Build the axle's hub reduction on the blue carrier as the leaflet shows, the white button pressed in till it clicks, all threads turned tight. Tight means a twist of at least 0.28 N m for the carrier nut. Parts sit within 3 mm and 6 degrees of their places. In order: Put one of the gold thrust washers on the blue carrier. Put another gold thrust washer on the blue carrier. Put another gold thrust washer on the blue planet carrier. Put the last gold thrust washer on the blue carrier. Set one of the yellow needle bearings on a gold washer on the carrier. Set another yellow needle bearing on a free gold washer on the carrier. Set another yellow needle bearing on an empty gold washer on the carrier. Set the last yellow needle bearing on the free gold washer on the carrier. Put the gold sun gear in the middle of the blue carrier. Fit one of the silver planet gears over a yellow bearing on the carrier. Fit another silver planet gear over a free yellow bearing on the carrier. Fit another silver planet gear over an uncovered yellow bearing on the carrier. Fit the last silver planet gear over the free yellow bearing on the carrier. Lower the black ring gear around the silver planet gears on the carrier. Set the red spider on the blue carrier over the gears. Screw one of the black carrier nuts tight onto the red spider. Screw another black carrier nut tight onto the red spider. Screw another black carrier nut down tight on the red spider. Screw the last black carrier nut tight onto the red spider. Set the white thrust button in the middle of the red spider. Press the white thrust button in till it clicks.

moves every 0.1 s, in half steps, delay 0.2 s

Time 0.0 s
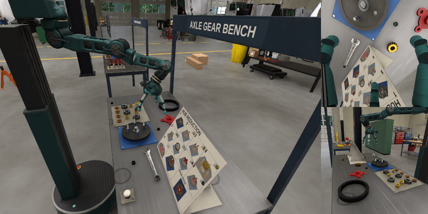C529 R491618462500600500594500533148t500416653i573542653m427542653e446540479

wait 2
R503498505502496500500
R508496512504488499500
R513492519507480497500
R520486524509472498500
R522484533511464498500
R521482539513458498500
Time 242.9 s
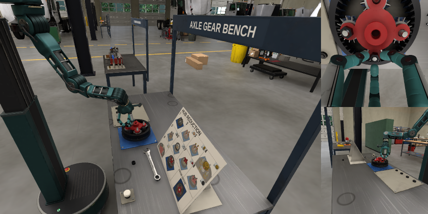C529 R449653469502600499503499400026t500479652i519511652m482510652e387584471

R502500500498380502500
R500498502498380502500
R499500504496380501500
R500500502496380501500
R500500502498380502500
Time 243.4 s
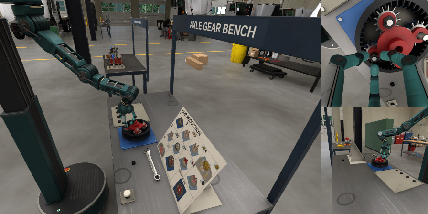C529 R449652469503600500591497459026t500479652i519511652m482510652e404569475

R500500502498380500500
R500500502496382499500
R498500500496382499500
R500500500496380499500
R498500502496380501500
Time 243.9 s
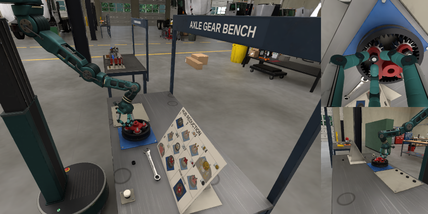C529 R449652469503600500577497563026t500479652i519511652m482510652e396579484

R498500502495380503500
R498502500497380504500
R498502500500382502500
R498500500500382502500
R498500500500382500500
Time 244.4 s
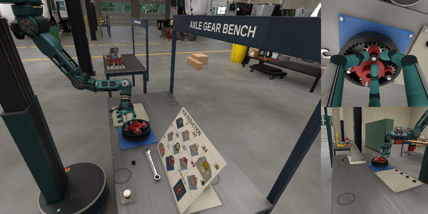C529 R449652470500600500477500597026t500479652i519511652m482510652e377591486

R498504498500388500500
R500508498500398498500t500501500i499499500m502499500
R502508498500434498500t500504500i496498500m504498500
R500506498
R498504500500496500500t500504500i496498500m504498500
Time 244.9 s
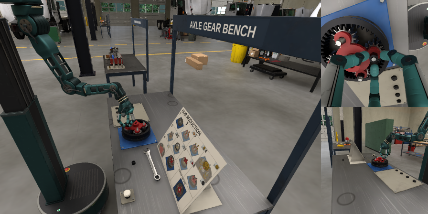C529 R449653469500600500406500533025t500479652i518511652m482510652e367596483

Rt500499500i496498500m501500500
Rt500506497i492495496m509495495
Rt500514493i483490489m518490489
R500500500t500517491i481489487m520488487
Rt500515493i484490490m517490490
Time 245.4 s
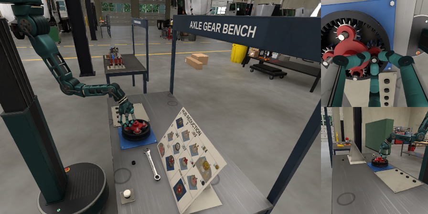C529 R449654469500600500404500529018t500482652i514508652m486508652e366596482

R500498500500518500500
R500498500500558500500
R500500502500590500500m516490490
R500500502500606500500t500515493i483490490m517489490
R500500500500612500500t500517491i481488487m520488487
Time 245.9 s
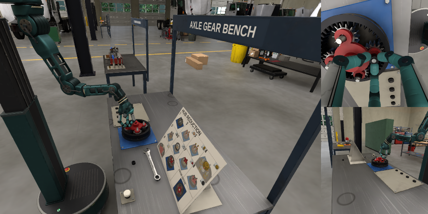C529 R449654469500600500416500554016t500483651i514508651m487508651e369595484

R500500500500616498500t500519490i479487486m522486485
R500500500501616496500t500520489i478486484m523486484
R500498500501616494500i478486485m523485484
R500498500503614496500i478486485m523485484
R500500500504616499500i479487485m523486484
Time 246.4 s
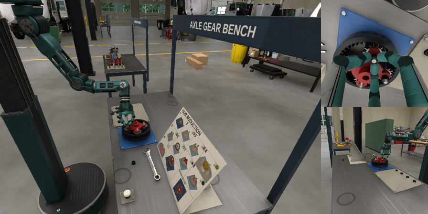C529 R449654469503600500505500600014t500484651i513507651m487507651e384587486

R500500500504616501500i479487486m523485484
R500498500504616501500i479487486m523485484
R498498500506614499500i479487486m523485484
R498498500506614499500i479487486m523485484
R498498500506614499500i479487486m523485484
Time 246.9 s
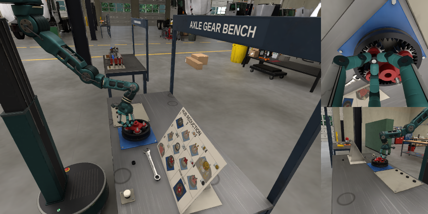C529 R449654469504600499590496543014t500484651i513507651m487508651e401573481

R498500500504616499500i479486485m523485483
R498500500504616499500i479486485m523484483
R498498500506614499500i479486485m523484483
R498500500507614497500i479486485m523484483
R498502500504616499500t500518490i480487485m524484483
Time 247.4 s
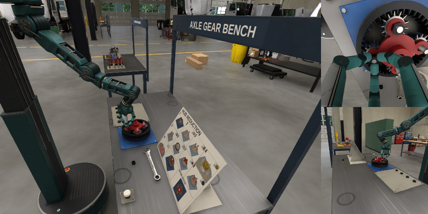C529 R449654469504600498587496451014t500484651i513507651m487508651e402571474

R498500500504616499500i479486485m523484483
R498500500506616501500i479486485m523484483
R498500500504616501500i479486485m523484483
R498500502504616503500i479486485m523484483
R498500502502616502500i479486485m523484483
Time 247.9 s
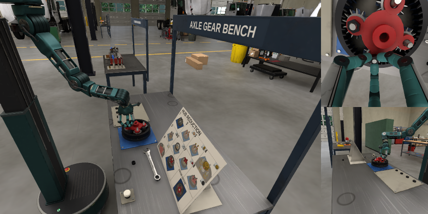C529 R449654469502600499488500401014t500485651i513507651m487508651e382588472

R498500502500616502500i479486485m523484483
R496500501500614500500i479486485m523484483
R498500502498608498500i479486485m523484483
R498500502498602498500t500516492i482488488m520486486
R498498502498568498500t500507497i492495496m509494495
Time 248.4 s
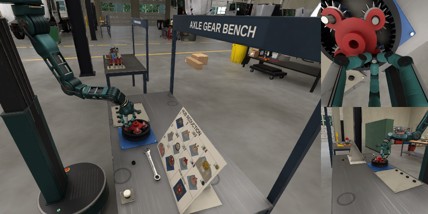C529 R449654469499600501412499453014t500485651i513507651m487508651e370594477

R498498502498528498500t500499500i500500501m499500500
R500498502i501500500
Rt500499500i501501500m499501500
Rt500498499i501501499m498501499
hold
